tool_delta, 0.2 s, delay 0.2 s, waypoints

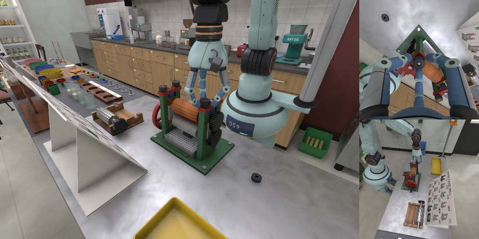R 66 195 419, 1 100 0, -89 1 46, 35, tips 0 -26 147, 22 13 147, -22 12 146. Base. Camera 424, -1 52 85, 100 1 0

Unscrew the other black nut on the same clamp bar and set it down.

R500500499499501610491t500505500i495497500m504498500 B500501500
